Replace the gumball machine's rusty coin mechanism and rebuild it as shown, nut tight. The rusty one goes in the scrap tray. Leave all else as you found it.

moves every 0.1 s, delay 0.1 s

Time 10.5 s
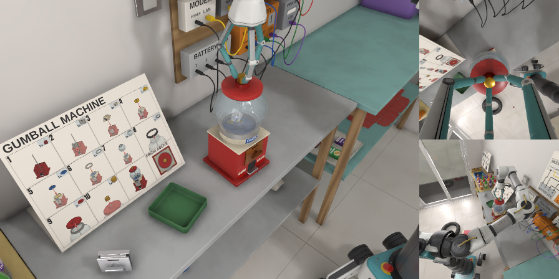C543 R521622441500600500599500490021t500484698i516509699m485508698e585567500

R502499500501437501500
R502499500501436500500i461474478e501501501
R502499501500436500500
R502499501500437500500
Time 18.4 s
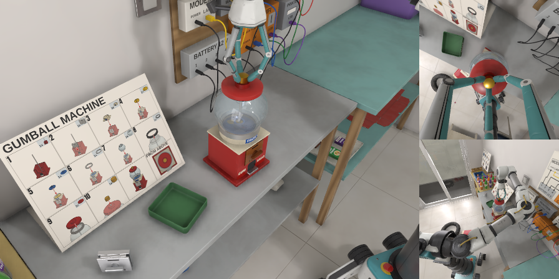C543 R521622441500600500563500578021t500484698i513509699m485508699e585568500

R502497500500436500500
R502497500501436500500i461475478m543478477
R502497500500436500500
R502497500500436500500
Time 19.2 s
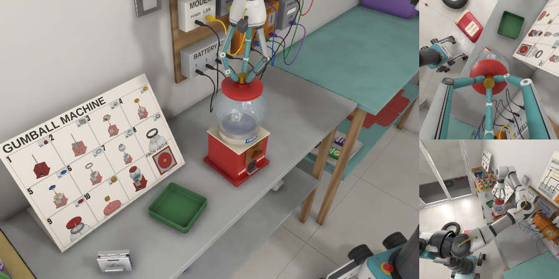C543 R521622441500600500414500551021t500484698i514508699m485509699e585569500

R501497500500435500500
R501497500500439500500t500524491i469481485m533482484
R501497500500459500500t500508497i489493496m512493496
R501497500500480500500t500499500i501500500m499500500
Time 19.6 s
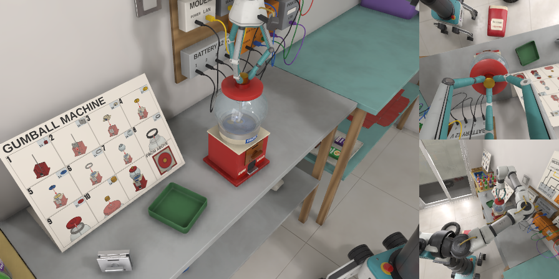C543 R521622441500600500403500476021t500483698i514509699m485509699e585570500

Rt500499500i501501500m499501500
Rt500499500i501501500m499501500
Rt500499500i501501500m499501500
Rt500495500i505503500m494503500
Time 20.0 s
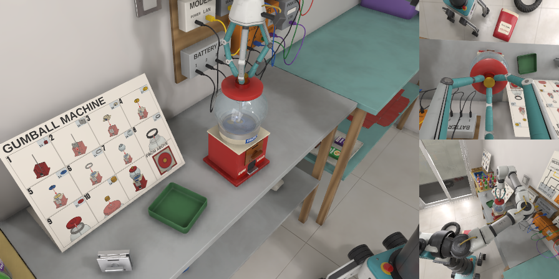C543 R521622441500600500406500466027t500480698i517510700m483510699e585570500

Rt500492501i506504500
Rt500494501i505503500m495503500
Rt500498501i502501500
hold
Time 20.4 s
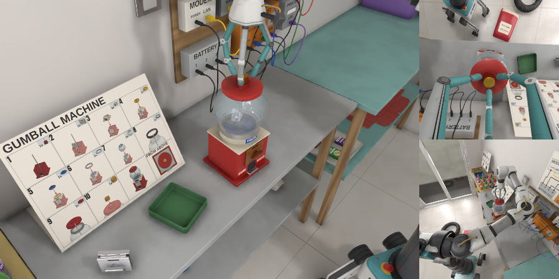C543 R521622441500600500406500467041t500473699i523514700m477513699e585570500

hold
R502498499500522500500
R502498499500545500500e501498501
R502499499500560501500
R502499499500563501500
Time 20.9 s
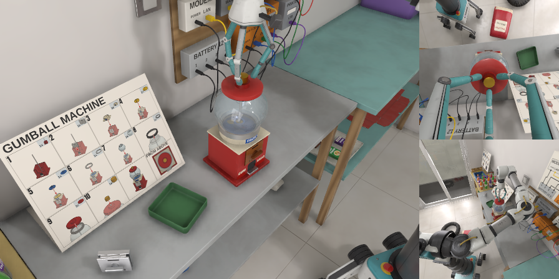C543 R521622441500600500400500500041t500473700i523514700m477514699e585569500

R502499499500564501500
R501498499499564500500e501500501
R501498499499564500500
R501498500500564500500
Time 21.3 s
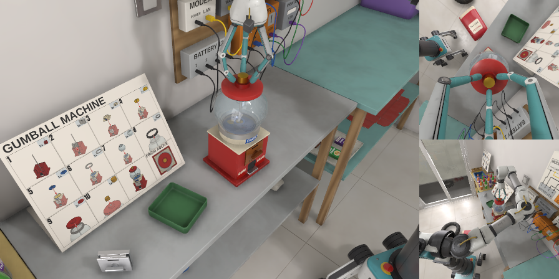C543 R521622441500600500424500565041t500473700i523514700m477514699e585569500

R502498499500564500500
R502498499500564500500e501499501
R502499499500564501500
R502498499500564501500
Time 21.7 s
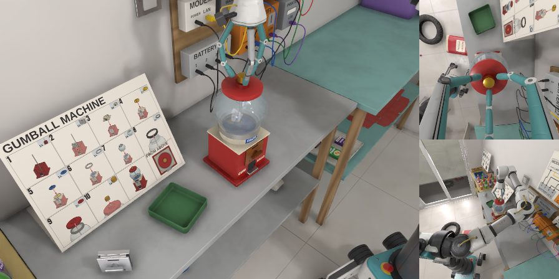C543 R521622441500600500504500600041t500473700i523514700m477514699e585568500

R502499499500564500500
R501499499499564500500e501499501
R501499499500564500500
R502498500500564501500
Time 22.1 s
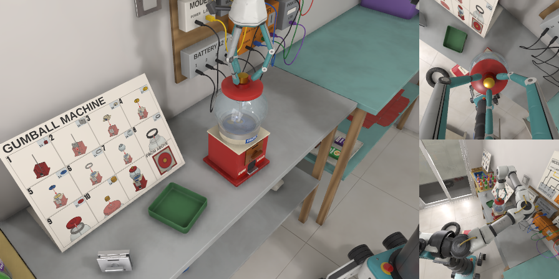C543 R521622441500600500575500566041t500473700i523514700m477514699e585568500

R502498500500564500500
R502498499500564500500
R502499499500565500500e501497500
R502499499500564500500
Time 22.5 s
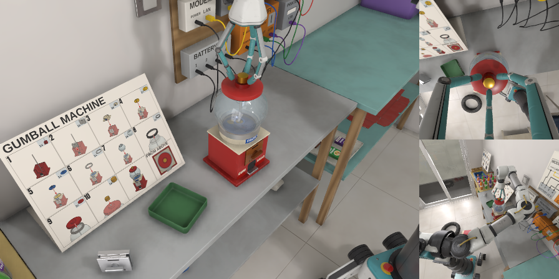C543 R521622441500600500600500492041t500473700i523514700m477514699e585567500

R501498499500564501500
R501498499500564501500
R501498499500564500500
R502499499499564500500
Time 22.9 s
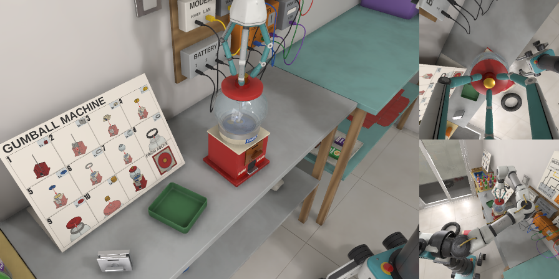C543 R521622441500600500570501429041t500473700i523514700m477514699e586567500

R502499499499564500500e501498501
R502499500500564500500t500503500i497498500m502498500
R502498500500564500500t500509500i493496500m507496500
R502498499500561500500t500503500i498499500m502499500
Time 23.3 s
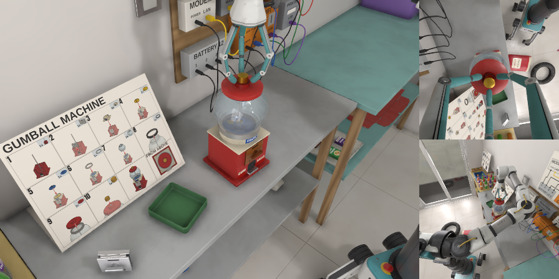C543 R521622441500600500487500401037t500475700i522513700m478513699e586566500

R501499499500542500500t500509497i488493496m512493496
R501499499500521500500t500503500i498499500m502499500
Rt500503501i501501501m502499501
R502498499500497501500t500509497i487493495m512493496
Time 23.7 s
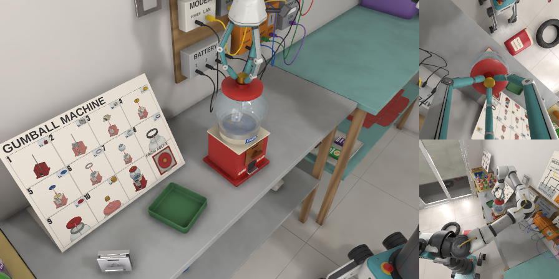C543 R521622441500600500443500418026t500481699i517510699m484510699e586566500

R502498499500477501500t500522491i471483487m528483487
R502498499500456500500t500524490i469482486m530482485
R502497499500442500500t500521492i473484488m527485487e500499500
R501497499500437500500t500520492i474483488
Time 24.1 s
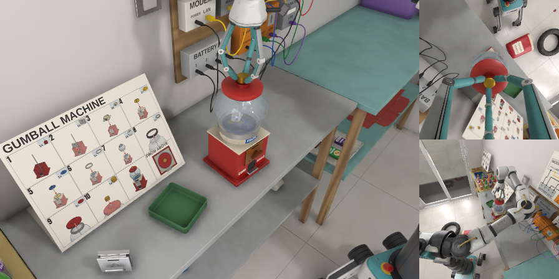C543 R521622441500600500465500406021t500484698i515510698m485507698e586566500

R502496499500436500500i475482488m528486487
R502497499501436500500
R502497499501436500500t500522492i473481487m530485486
R502497499501436500500t500520493i475482489m528486488
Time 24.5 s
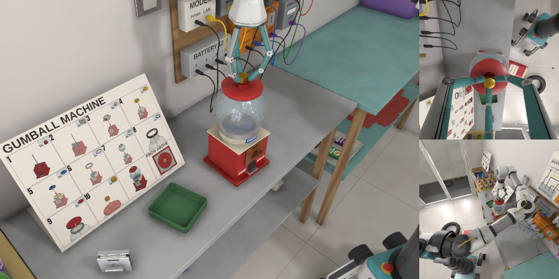C543 R521622441500600500551500414021t500484698i515510698m485508698e586567500

R502497499500436500500m528486487
R502497500500436500500t500521492i473481487m530485486e501500501
R502497500500436501500t500520492i475482488m528486487
R502497500501436501500t500521492i473481487m530485486
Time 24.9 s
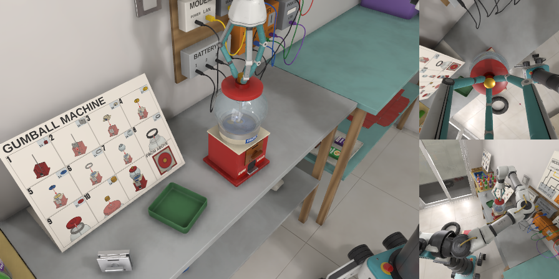C543 R521622441500600500595500468021t500484698i515509698m485508698e585567500

R502497500500436501500t500525490i469479484m534483483
R502497500500435500500t500528488i465477482m538481480
R502497500500435500500t500529487i463476480m539479478
R502497500501436500500i464476480e500500500
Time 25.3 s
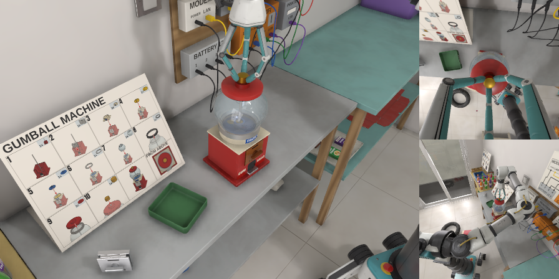C543 R521622441500600500589500547021t500484698i515509698m485508698e585568500

R502496500501436501500
R501496500500436501500
R501497500500436500500i464476481m540481479
R501497500500436500500
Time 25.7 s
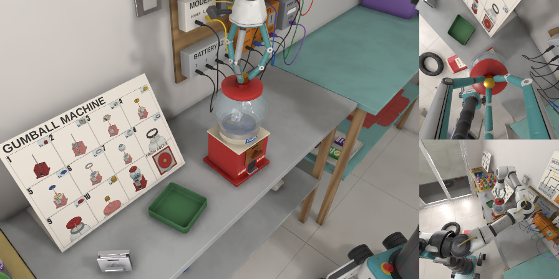C543 R521622441500600500527500596021t500484697i515509698m485507698e585568500

R501497500500436500500
R501496500500436500500e500500500
R501497500500436500500e500499500
R501497500500436500500
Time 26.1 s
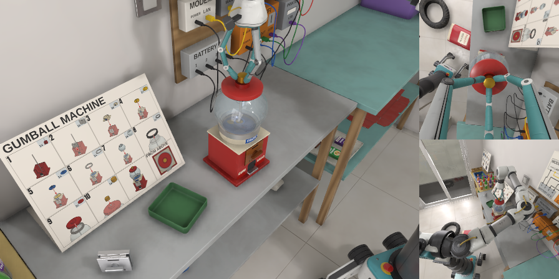C543 R521622441500600500441500581021t500483697i515508698m486508698e585569500

R501497499500436500500
R501497499500436500500
R501497499500436500500
R501497499500439500500t500523492i472482487m530484486
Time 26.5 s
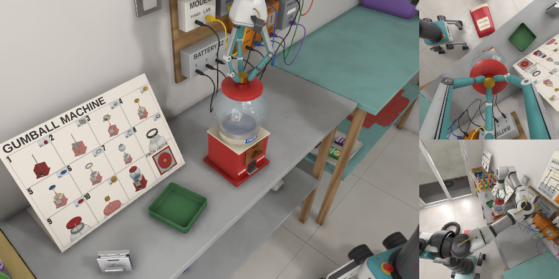C543 R521622441500600500403500523021t500483697i515508698m486508698e585569500

R501496499500458500500t500508498i490494497m511494497e500497499
R501496499501479500500t500499500i501500500m499500500e500497499
Rt500499500i501500500m499501500
Rt500499499i501501499m499501499
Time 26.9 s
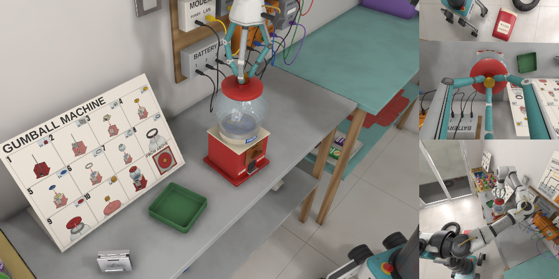C543 R521622441500600500405500468023t500482698i516509699m485508699e585569500

Rt500499499i501501499m499501499
Rt500496500i504503500m495503500
Rt500493501i505503501m495504501
Rt500495501m495503501
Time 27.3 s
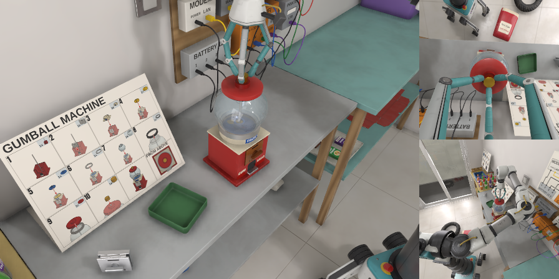C543 R521621441500600500406500466032t500477698i520511699m481510698e585569500

Rt500498501
Rm498501501
Rt500500501
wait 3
R502499499500523500500
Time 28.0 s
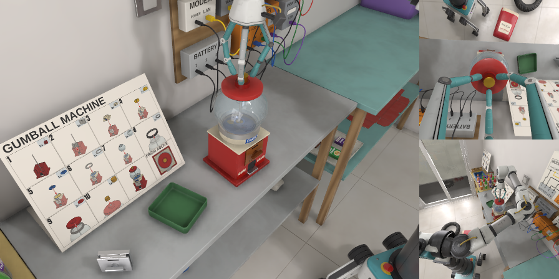C543 R521621441500600501406500467040t500474700i523513699m476513700e585569500

R502499499499545500500
R502499499499560500500
R502498500500563500500
R502498500500564500500e501499501
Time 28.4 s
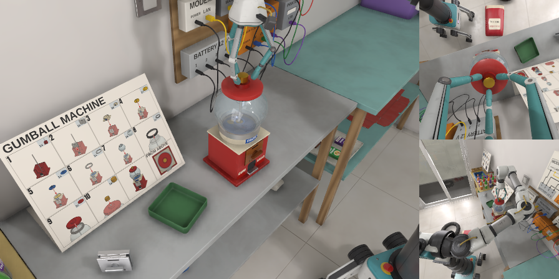C543 R521622441500600500400500510040t500474700i523513699m476513700e585569500

R501498499500564501500
R501498499500564501500
R502499499500564500500
R502499499499564500500e501498501
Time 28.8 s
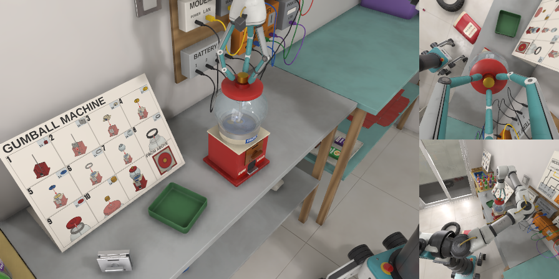C543 R521621441500600500438499579040t500474700i523513699m476513700e585569500

R502499499500564500500
R502498499500564501500
R502498499500564501500
R501498499500564501500
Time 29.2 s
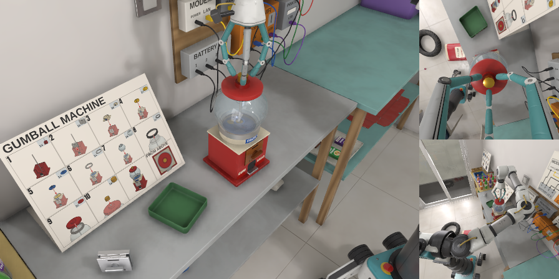C543 R521622441500600500524500597040t500474700i523513699m476513700e585568500

R502498500499564500500
R502499499499564500500e501498501
R502499499500564500500
R501498499500564500500
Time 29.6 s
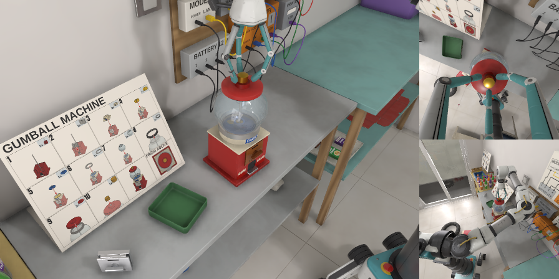C543 R521622441500600500587500550040t500474700i523513699m476513700e585567500

R501498499500564500500
R501499500500564500500
R502499500500564500500
R502499499500564500500e501499501
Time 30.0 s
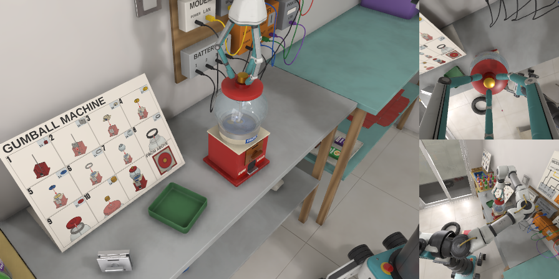C543 R521621441500600500598500482040t500474700i523513699m476513700e585567500

R502499499500564500500
R502498499500564500500
R502498499500564501500
R501498499500564501500e501497500
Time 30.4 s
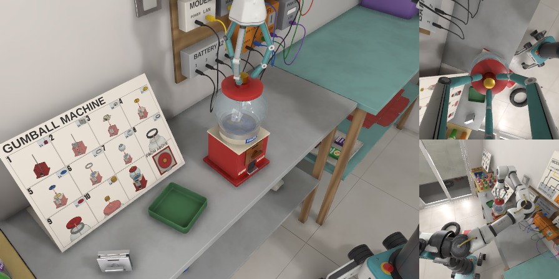C543 R521622441500600500555500416040t500474700i523513699m476513700e585567500

R501499499499564500500t500503500i498499500m503499500
R501498499499564500500t500509500i493496500m508496500
R502499499499561500500t500501500i499499500m502499500
R502499500500542500500t500510497i488493496m513493496
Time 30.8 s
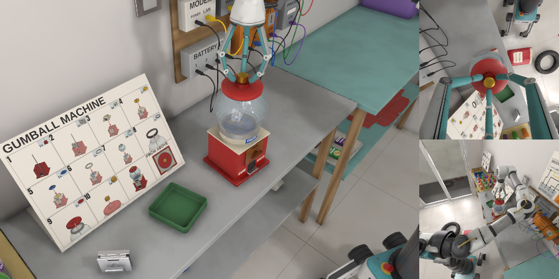C543 R521621441500600500468500405029t500480700i519511699m481511700e586566500

R502499500500521500500t500503500i498499500m502499500
Rt500503501i502501501m499501501
R502498499500497500500t500509497i487493496m512492496
R502498499500477500500t500521491i470483487m529483487
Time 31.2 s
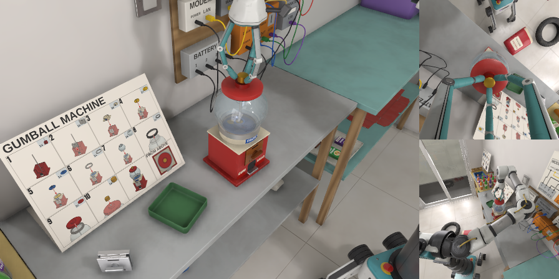C543 R521622441500600500443500418026t500481700i518510699m483510700e586566500

R501498499500456500500t500526488i466480483m534480482
R501498499501442500500t500526489i467479483m535481482e500500500
R502497499501437501500i467479483m535481482
R502497498500436501500i466478482m536480482
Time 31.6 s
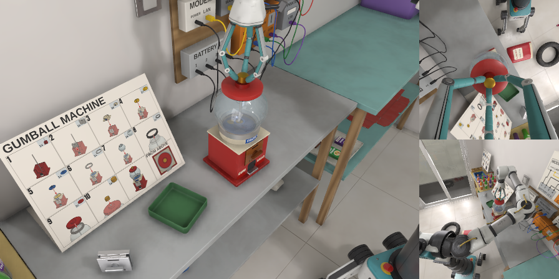C543 R521622441500600500484500401021t500484697i515510698m485508698e586566500

R502497499500436500500t500526489i465477481m537480481
R502497499501436500500t500528488i463476480m539479479
R502497499501436500500
R502497499501436500500e500501500
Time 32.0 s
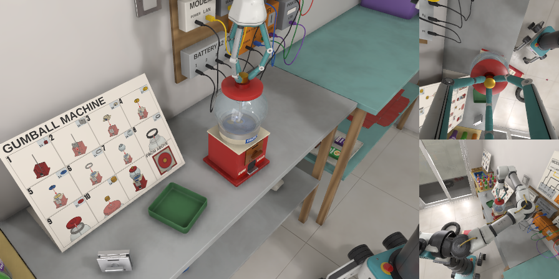C543 R521622441500600500568500426021t500484697i515510698m485508698e585567500

R502497499500436500500
R502497499500436500500
R502497500500436500500
R502497500501435501500
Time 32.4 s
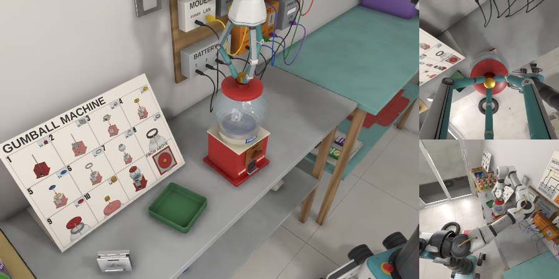C543 R521622441500600500599500488021t500484697i515509698m485508698e585567500

R502497500501435501500t500528489i463475480m540479479e501499501
R502497500500436500500
R502497500500436500500
R502497500500436500500
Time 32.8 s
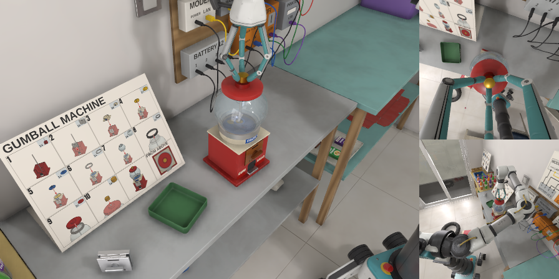C543 R521622441500600500577500564021t500484697i515509698m485508698e585567500

R502497501500436501500
R501497501500436500500
R501497500500436500500i464475479m540480479
R501497500500436500500e500500500
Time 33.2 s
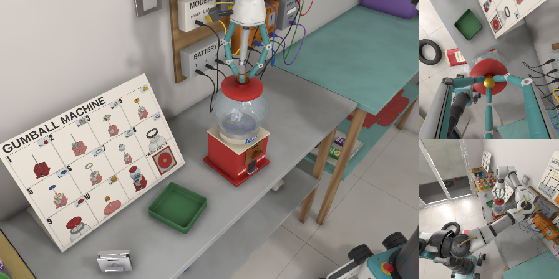C543 R521622441500600500497500600021t500483698i515509698m485508698e585569500

R501497500500436500500
R501497500500436501500
R501497500500436500500
R501497499500436500500
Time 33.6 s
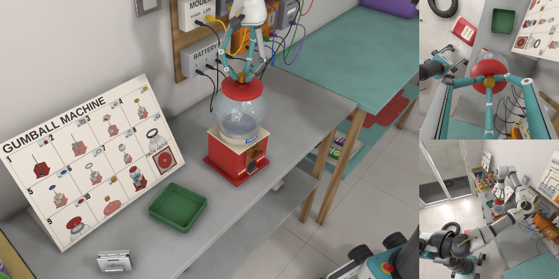C543 R521622441500600500426500567021t500483698i516507698m487509698e585569500

R501497499500436500500i461478479m537478479e500501500
R501497498500436500500
R501497498500439500500t500522492i468485486m527482486
R501497498500458500500t500507498i489494497m510494497
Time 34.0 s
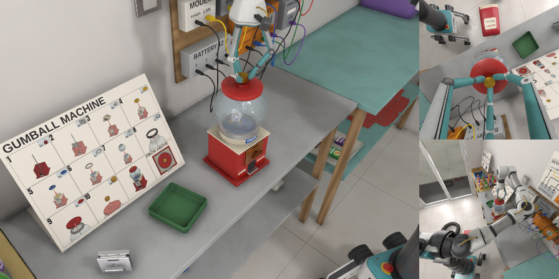C543 R521622441500600500400500494021t500483698i517506698m488510698e585569500

R502497498500479500500t500499500i501499500m500501500
R502497499t500499500i502500500m500502500
Rt500499500i502500500m500502500
Rt500499499i502500499m500501499
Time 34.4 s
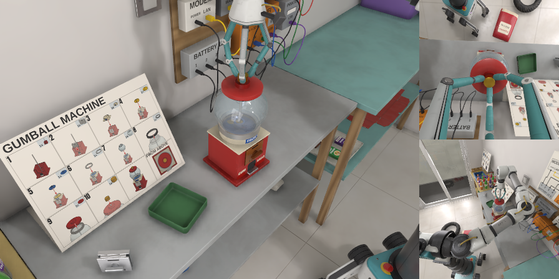C543 R521621441500600500406500467026t500481698i519507699m485510699e585569500

Rt500495500i504502500m495503500
Rt500493501i503504501m492503500
Ri502505501
Rt500498501m496500501
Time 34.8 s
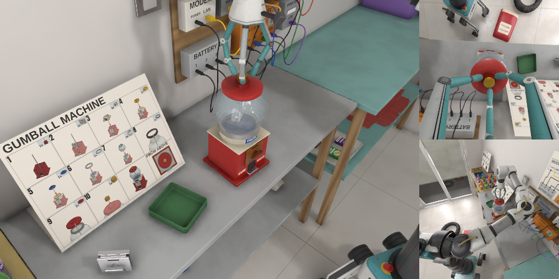C543 R521621441500600500406500467038t500474699i523510699m479514699e585569500

hold
hold
R502499499500523500500i500501500
R502499499500546501500e501498501
R502499499500562501500
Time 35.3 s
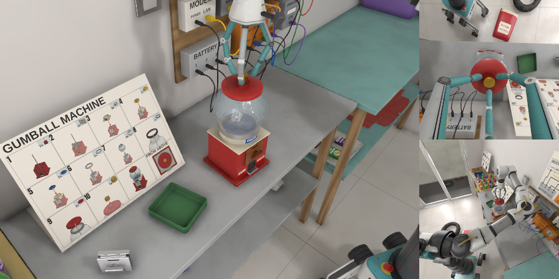C543 R521621441500600500402500482040t500474699i523513699m477514700e585569500

R501498499500565500500
R501498499500566500500
R501498499500566500500
R502498499500566501500e502497502
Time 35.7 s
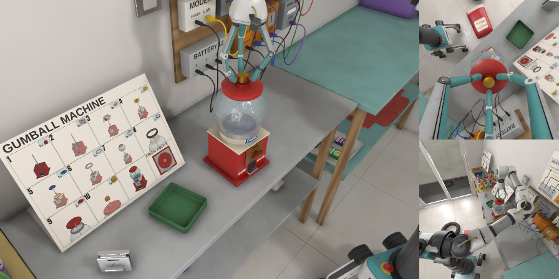C543 R521621441500600500414500550041t500474699i523513699m477514700e585569500

R502498499499566501500
R502498499499567501500
R502499500499567500500
R501499500500566500500
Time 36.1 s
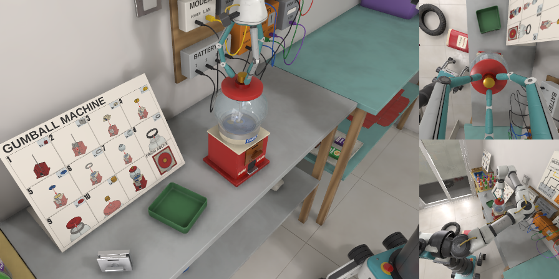C543 R521621441499600500479500598041t500474699i523513699m477514700e585568500

R502499500500566500500
R502498499500566500500e501497500
R502499499500566500500
R501498499500566500500
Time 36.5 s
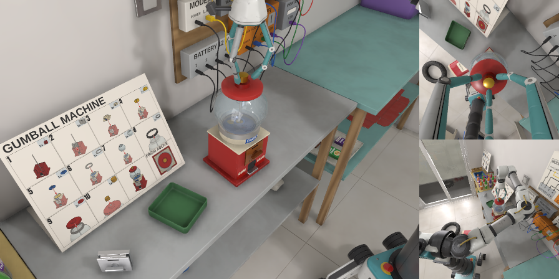C543 R521621441500600500559500581041t500474699i523513699m477514700e585568500

R502499499500566500500
R502498499500566501500
R502499499500566501500
R502498499500566500500e501498501
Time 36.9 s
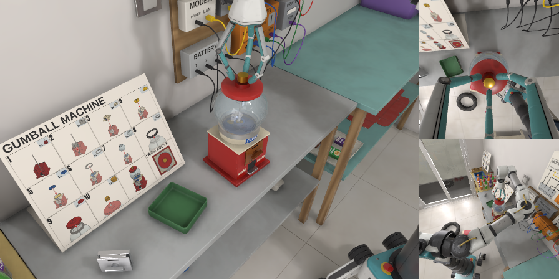C543 R521621441500600500600500501041t500474699i523513699m477514700e585567500

R501499499499567500500
R501498499499567500500
R502499499500566500500t500502500i498499500m503498500
R502498499500566500500t500508500i493496500m508495500
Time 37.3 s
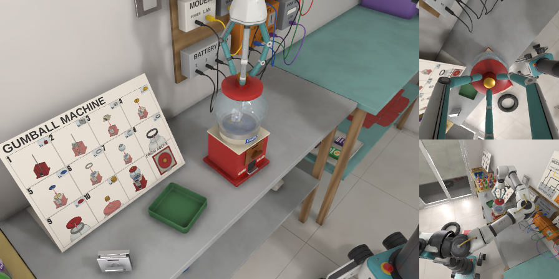C543 R521621441500600500575500434041t500474699i523513699m477514700e586566500

R501499499500562500500t500503500i498499500m502499500e501497500
R501499499500543500500t500505499i493496498m507496498
R502498500500521500500t500502500i498499500m503498500
Rt500504500i497498500m504498500
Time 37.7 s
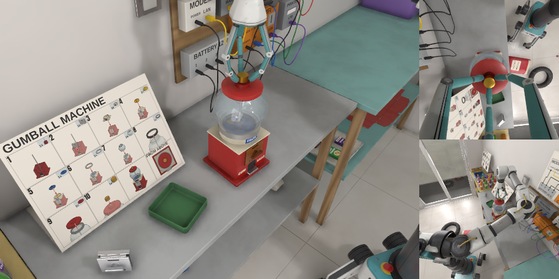C543 R521621441500600500507500400027t500480699i517510699m483510699e586565500

Rt500499500i500500501m501500500
Rt500503499i495497498m506496498
R501498499t500507497i490494496m511493495
R501497499t500506498m509494496
R502497499500497500500i492496498
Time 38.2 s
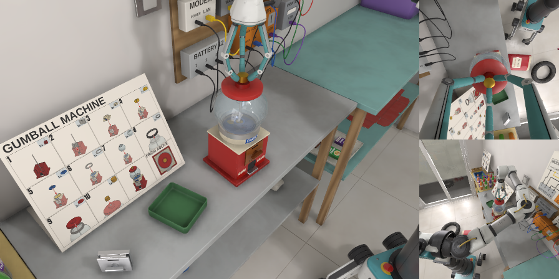C543 R521621441500600500505500400024t500482698i516509699m485509699e586565500

R502497499500478501500t500506499i490495497m509494497
R502497500500456501500t500507498i489494496m511493496
R502497500500441500500t500509498i488492496m514494496
R502497499500436500500
